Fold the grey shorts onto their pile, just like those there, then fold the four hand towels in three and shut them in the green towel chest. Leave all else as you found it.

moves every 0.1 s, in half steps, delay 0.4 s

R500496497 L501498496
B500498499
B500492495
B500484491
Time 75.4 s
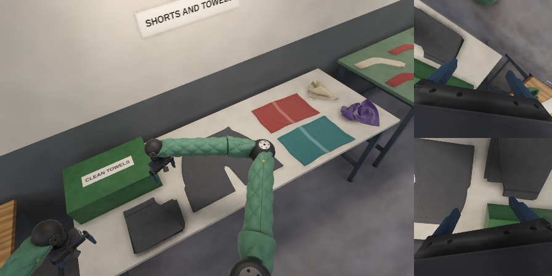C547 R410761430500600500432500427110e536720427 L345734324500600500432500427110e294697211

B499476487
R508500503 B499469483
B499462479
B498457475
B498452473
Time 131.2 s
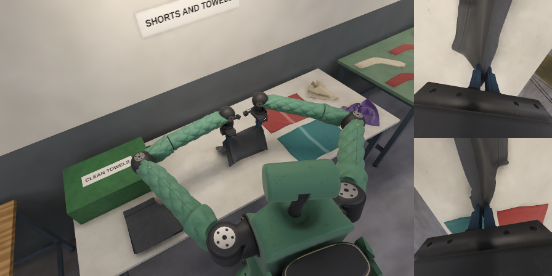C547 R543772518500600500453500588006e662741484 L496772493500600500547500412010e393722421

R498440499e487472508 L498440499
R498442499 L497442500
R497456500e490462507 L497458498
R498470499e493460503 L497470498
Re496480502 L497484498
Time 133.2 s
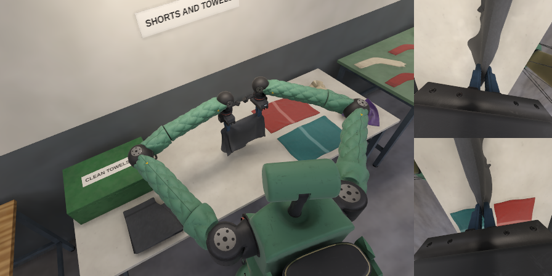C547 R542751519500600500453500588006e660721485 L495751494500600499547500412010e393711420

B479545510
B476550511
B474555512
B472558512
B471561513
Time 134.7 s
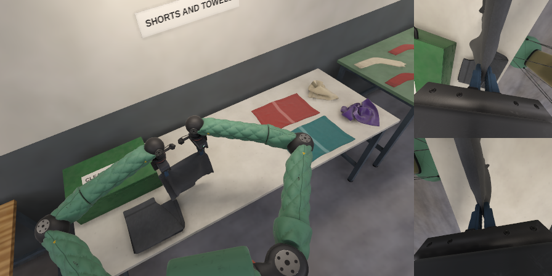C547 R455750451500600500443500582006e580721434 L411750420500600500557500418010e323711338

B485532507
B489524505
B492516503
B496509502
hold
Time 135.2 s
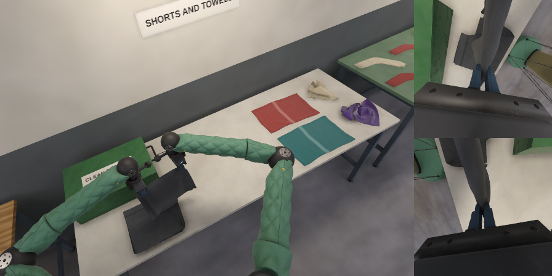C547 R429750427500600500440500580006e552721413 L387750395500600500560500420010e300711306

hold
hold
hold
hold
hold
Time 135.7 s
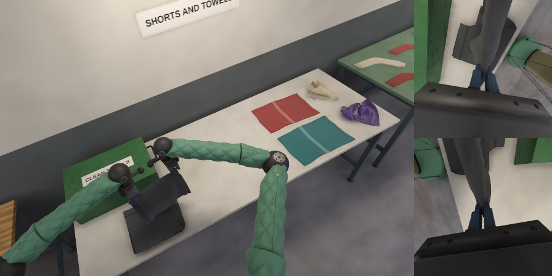C547 R425751423500600500439500579006e548721409 L383751391500600500561500421010e296711301

hold
hold
hold
hold
hold
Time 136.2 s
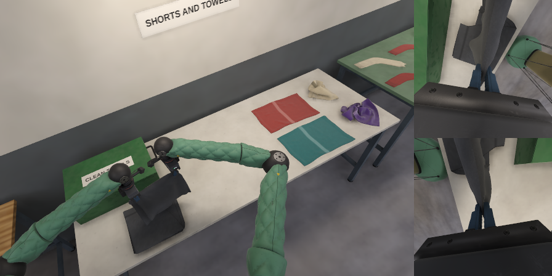C547 R425750423500600500439500579006e548721410 L383750390500600500561500421010e296711301

hold
hold
hold
hold
hold
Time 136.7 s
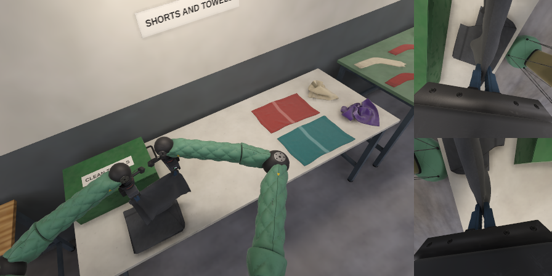C547 R426750423500600500439500579006e548721410 L383750391500600500561500421010e296711301

hold
hold
hold
hold
hold
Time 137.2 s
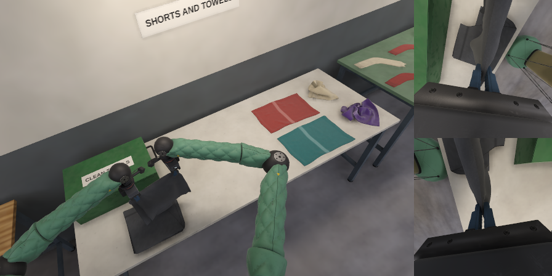C547 R426750423500600500439500579006e548721410 L383750391500600500561500421010e296711301

hold
hold
hold
hold
hold
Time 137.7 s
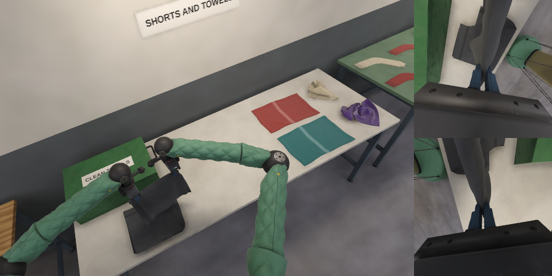C547 R425750423500600500439500579006e548721410 L383750391500600500561500421010e296711301

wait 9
R498496496 L498498496
R493496500 L492498501
R485498504500502500500 L481498506500502500500
R471498509500504500500 L465498514500504500500
R458498514500506500500 L452498522500506500500
R451498516500506500500 L446498527500508500500
R451500516503506500500 L446498527502508501500
R454498516503508500500 L446498527502506501500
R454496516500508500500 L447496526502506501500
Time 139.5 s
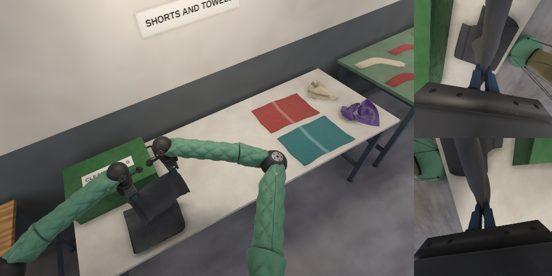C547 R421751425500600499441500581006e542721411 L378751393500600499559499420010e295712300

R454496516500506500500 L447496526500506500500
R454498516502506501500 L446498527500506500500
R454500516502506501500 L446500527503506500500
R454500516500506500500 L448498527502508501500
R454498516500506500500 L447498526500508500500
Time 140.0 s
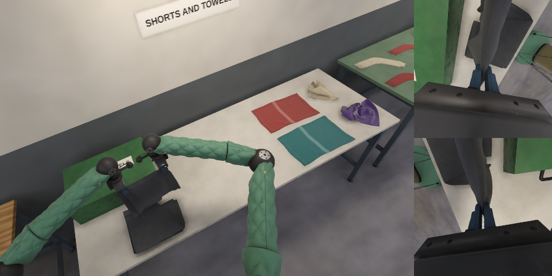C547 R408751430500600499446501584006e529721413 L363751402500600500554500416010e293713298

R457498515502506501500 L450498525500506500500
R467498511502506501500 L463498517502504501500
R483496507 L480498510
R493500503 L491502506502502501500
R499508502 L499508502
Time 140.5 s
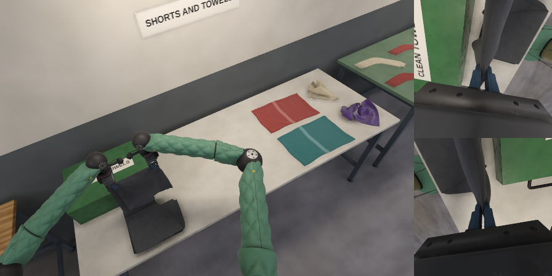C547 R395752435500600499451501587006e516721414 L348752410501600500548499413010e293714297

R501522498503500502500 L501520498502500501500
R505532494506500502500 L503530492505500504500
R509534487509500504500 L508534486509500504500e495516494
R511532478511500505500 L511532478511500505500e493516490
R514528473513500507500e520518500 L514528473511500505500e497514498
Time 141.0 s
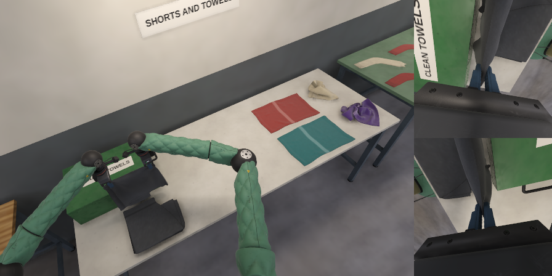C547 R391754437500600500453500588006e514722414 L344754412500600501547501412010e293715297

R516528472511502505500 L516526472511500505500e493522490
R517526473511500505500 L514524473511500505500
R516530472511500505500 L514530471511500505500
R514526473510500507500 L516528472511500505500
R514526473511500505500 L514528471511500505500
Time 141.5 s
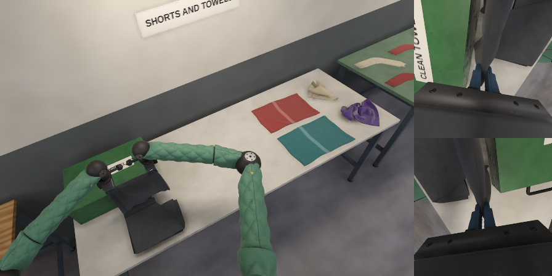C547 R393763434496600508453491588006e520726414 L346763409496600508547509412010e290718292

R516526472511500505500 L514526473511500505500
R516526472511500505500 L514524473511500505500
R517528473511500505500 L516526472511500505500
R516526472511500505500 L516528472511500505500
R516526472511500505500 L516528472511500505500
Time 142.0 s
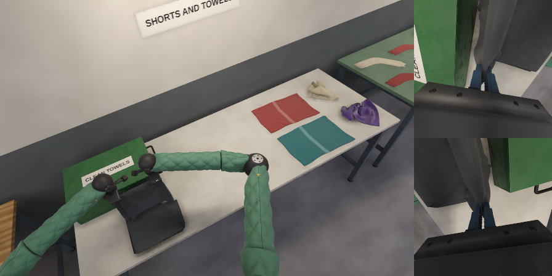C547 R397771427490598518454479586006e528730413 L350771402491598518546520414008e286722286

R516528472511500505500 L516526472511500505500
R516528472511500505500 L514526471511500505500
R516526472511500508500 L516526472511500505500
R516524472511500508500 L516526472511500505500
R517526473511500505500 L516526472510500507500
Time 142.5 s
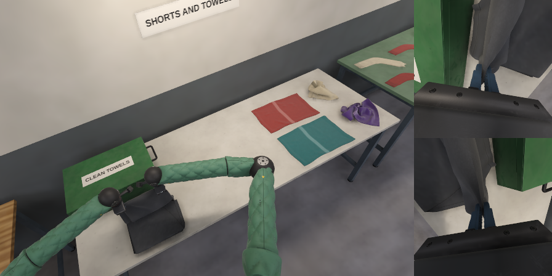C547 R401780419485595529455468583006e536735412 L354780394485595529544533417008e283727280

R514526473511500505500e506516495 L514526473510500507500
R516528472511500505500 L516528472513500507500
R516526472511500505500 L514526471513500507500
R516528472511502505500 L514526471511500505500
R514524473513500507500 L516524472511500505500
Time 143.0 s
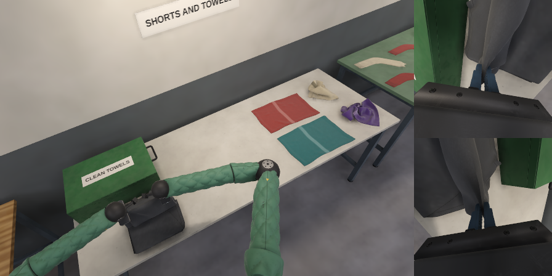C547 R405787412480591537457458580006e541739411 L358787387480591537543542420008e281731276

R516526472513500507500 L516526472511500505500
R516524472511500505500 L516524472511500505500
R516524472511500505500 L516526472513500507500
R517526470513500507500 L514526471513500507500
R516526472513500507500 L515526469511500505500
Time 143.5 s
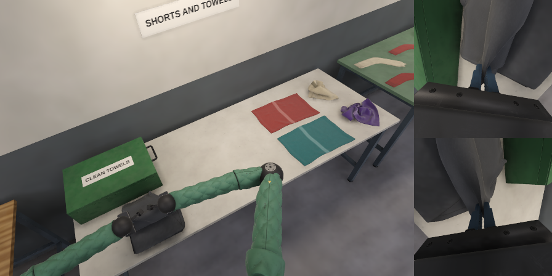C547 R409796404474584547461446575006e546745408 L362796379475584548540554426008e280737273

R517526470513500507500 L517524470511500505500
R516524472513500507500 L516524472513500507500e506526499
R517524470514500505500 L517524470514500508500e504522501
R517520470515500506500 L517522470514500508500e506524502
R516516472513500507500 L514516473513500507500e506528499
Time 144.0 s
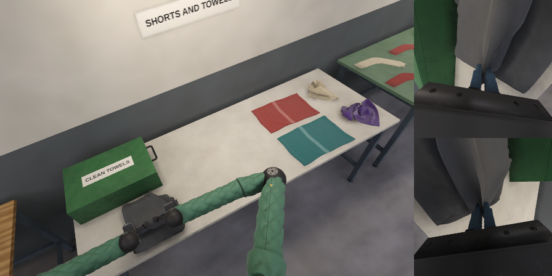C547 R413803398470578555463438569006e548751407 L366802373471578556537563431008e280743270

R510512475511500505500e491488506 L512512477511500505500e506524499
R510510475511500505500e468432524 L512510477511500505500e504502508
R513508475e451394534 L516510472506500505500e506458532
R517508470503500502500e439382533 L516508467503500502500e508420550
R517504473e445404524 L516502472e512422548
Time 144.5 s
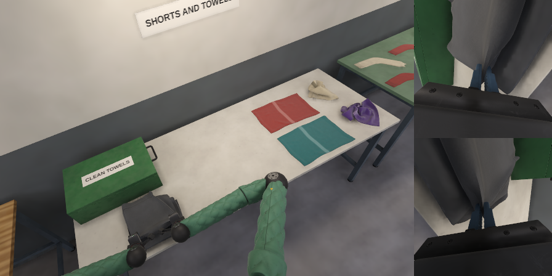C547 R418809390466568564468427560006e550756405 L370809365466568565532573440008e281751269

R514502481e463444513 L511500478e510454530
R509498487e479474505 L507500487e507480515
Le501490506
hold
hold
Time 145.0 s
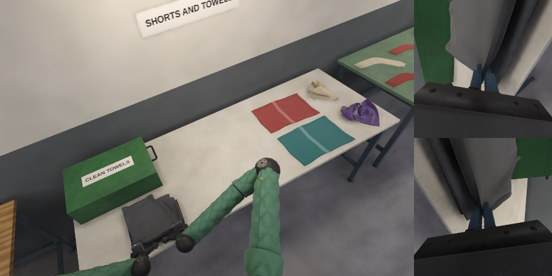C547 R421812383463564568470423556006e538732412 L374812358465564568530577444008e283736279

R501498498501502498500
R501498498501502498504 L500498497500500500505
R501496498500500500500 L500496497
R500494500500500500514 L500494500500500500512
R499492502 L500492503
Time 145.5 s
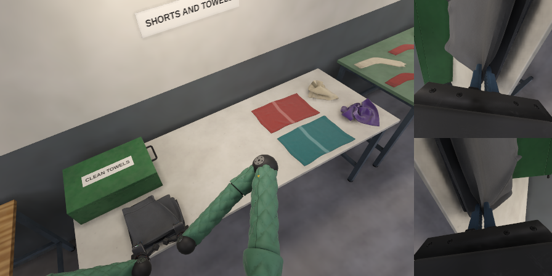C547 R422812383464564567470424557006e537731412 L374812358465564568530577443008e283735280

R498492503500500500510 L499492504500500500510
R498492503 L498492503
R499492502 L499492502
R502488494 L502490494
R507484483498500499506 L507486483497500500507
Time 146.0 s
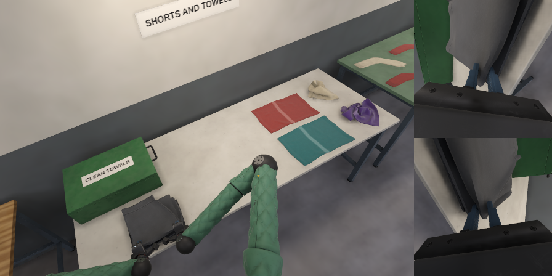C547 R421811383465565568470424557030e537730412 L374811358465564568530577443029e283734279

R515474469492500497500 L516474467492500497500
R525460456487500493506e510468500 L525460456487500493505
R520446462481500489500 L520444465480500490500
R509432481475500487504 L510432483474500488504
R502426497472498484500 L502426494471500486500
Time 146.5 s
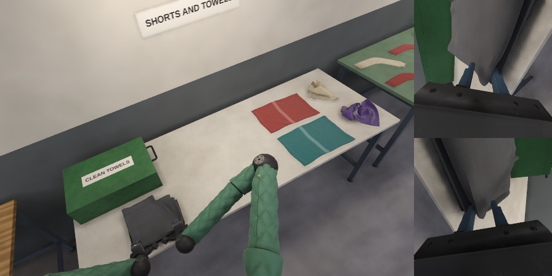C547 R422809381465566567469425558036e538728412 L375809356465566567531575442037e282733279

R502430501473496483500e528430488 L497430498472504487500e489432475
R499440504479486485500e527438487 L493440500476514492500e489438465
R497452508486474485503 L486452499480526498503e486452455
R496462512491468486500 L480462500483530500500e487464453
R497464515493468485500 L479464502484532501500
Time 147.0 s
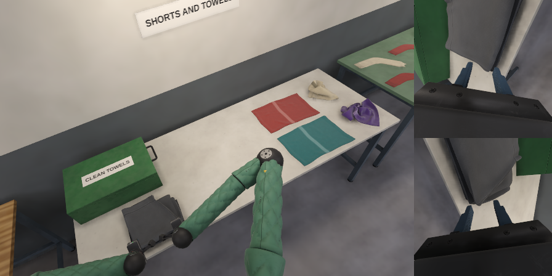C547 R425793376473581551461442571046e543712410 L378793350473581551537558428046e280718274

R499464514493468485500 L479464502483534503500
R498464513493468485503 L479466502483534503503
R499464514491466486500 L479464502483532503500
R501466513491468486500 L480464500484532501500
R499464514493468485500e503474492 L478464499483534503500e496476478
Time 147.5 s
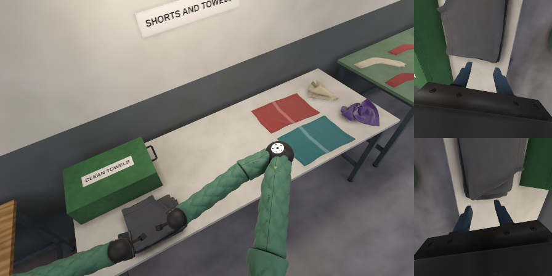C547 R425781379475590535436457564049e551700407 L373781351485590541517543412049e277706262

R499462514493466485503e495474494 L478464499483534503503
R501462513493466485500 L478462499483532503500
R501464513493468485500 L478464499483532503500
R499464514493468485500 L480464500483532503500
R501464516492466484503 L477464501482534501503
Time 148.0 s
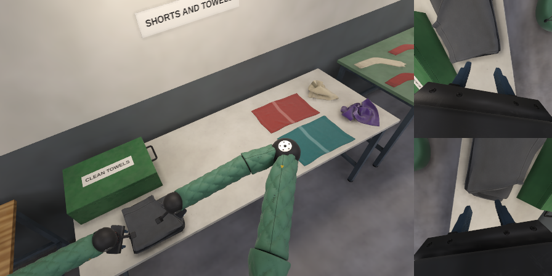C547 R424773383478595522416470546052e554694404 L368773351494595531490530405052e276701255

R502466514491468486500 L478464499483532503500
R502462514491468486500e479486502 L477462498483532503500
R502462514493468485500 L478462499483532503500
R502464514493468485500 L478464499484532501500e508486516
R502472511494474488500 L481472499487526501500
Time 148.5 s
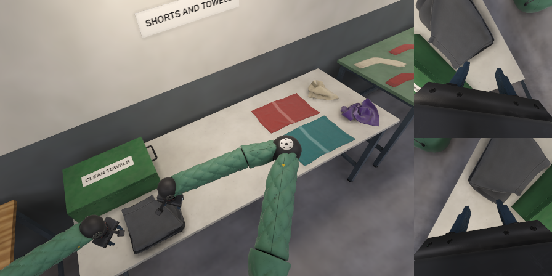C547 R424763387488599509402487515058e553689403 L361763352500599515458513410058e276696251

R501480508497484493500 L488480499492516501500
R502488501500492497500 L497488498496508502500
L501494498
hold
R503498500500500500500
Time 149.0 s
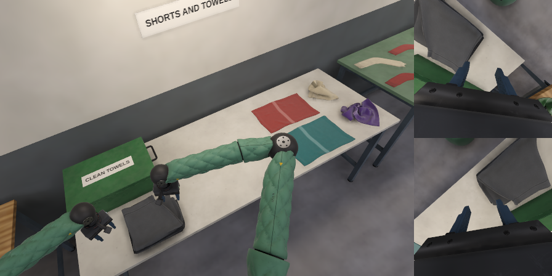C547 R424755391498600500401498490058e550685403 L355755352501600502436502423058e277692252

hold
hold
B501501500
B505504500
B509508500
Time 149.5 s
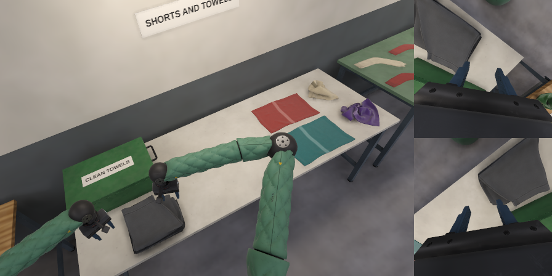C547 R424754392500600500401500486058e549685403 L354754352500600500433501426058e277692252

B513511500
B517514500
R497498498 B521518501
B525521501
B527522500
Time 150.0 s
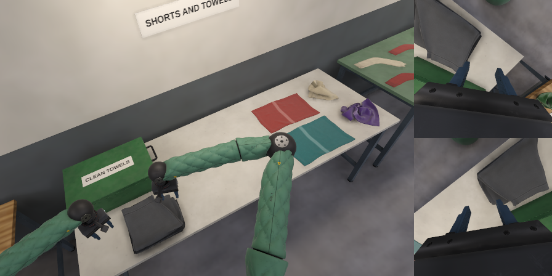C547 R421754393499600500401499486058e545685405 L352754353500600500433500426058e273692254

B529525500
B531527501
B532527501
B533528500
B533528500
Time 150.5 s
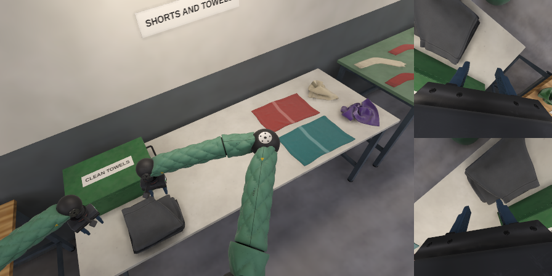C547 R405754399500600500401500486058e528685412 L336754360500600500433500426058e256692261

B532527501
L502496497 B531526501
B529525500
B528524500
B524520501
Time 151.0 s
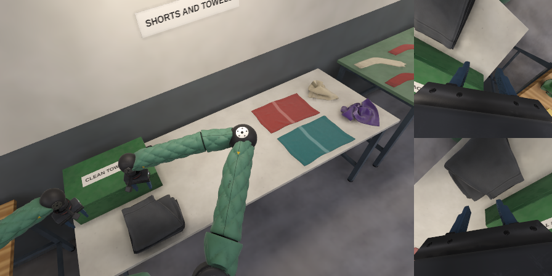C547 R383754408500600500401500486058e506685421 L314754368500600500433501425058e235692269

B521518501
B517515500
B514511500
B510508500
hold
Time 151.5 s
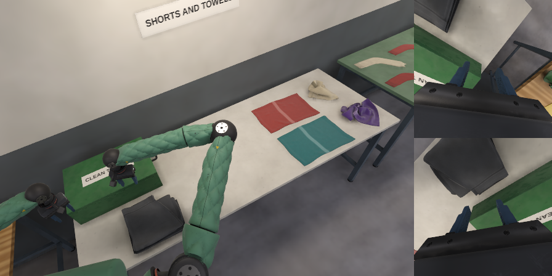C547 R365754415500600500401500486058e489685428 L295754375501600500434501425058e218692275

hold
hold
hold
hold
hold
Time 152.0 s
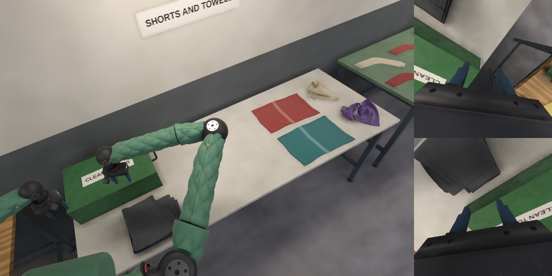C547 R358754417500600500401500486058e484685430 L289754377501600500434501425058e213692277

R505500511500498503500 L497498493500502500500
R514500525498496506497 L496498485500506500500
R526500549495492514500 L493498473500510500500
R534504569493490520500 L487498463500514500500
R540506578494488523500e564548487 L485498459500516500500
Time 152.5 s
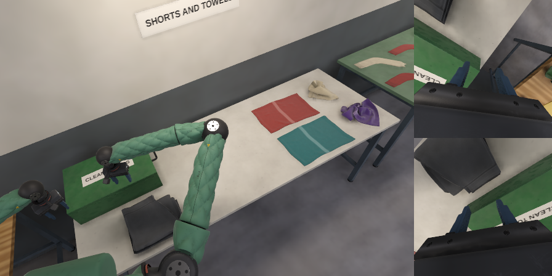C547 R359754417500600500401500486058e484685430 L289754377500600500434501425058e213692277

R539506583495488521495e557544487 L484498461500518500500
R536504583495488521500e551544488 L482500460500518500500
R536504580495488521497e543544489 L481500459500516500500
R536504580495488521500e534540490 L481502459499516502500
R536506580492488521497e527540493 L482500460499518502500
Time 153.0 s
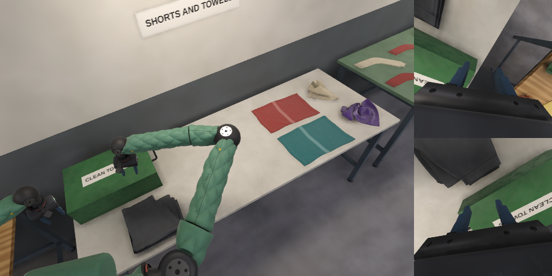C547 R365756432487599495403486479055e499694427 L286755370501600500426501432058e210695269

R536504580492488521500e518536496 L482500460500518500500
R538504580495488521496 L482500457500516500500
R538502580495490521500 L482500457500516500500
R536502580495490521500 L481500459500516500500
R536506580494488523500 L481500459500518500500
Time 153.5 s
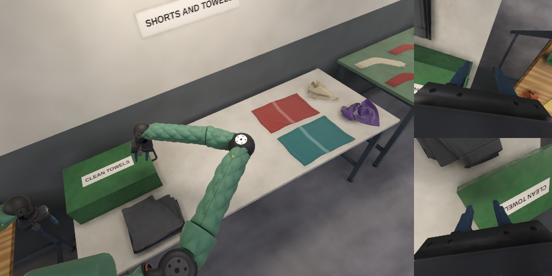C547 R375757455469594486411466469044e513705423 L281755360500600500416500446058e208698256

R532512578494490523500e483528513 L481500459497518500500
R519536566493494520500 L482500457497516500500
R503560554493498517497 L481500459500516500500e502510460
R496574549491500516500 L479502458500518500500
R495570544493500517500 L482500460500516500500
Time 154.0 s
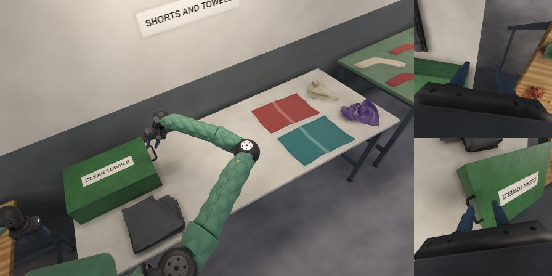C547 R386759479451583474425445463040e517715421 L276756348500600501408500461058e207704240

R496554532495500514500 L488500469500512500500
R499532522497502508500 L492498480500508500500
R499510509
hold
R500496497 L500498497
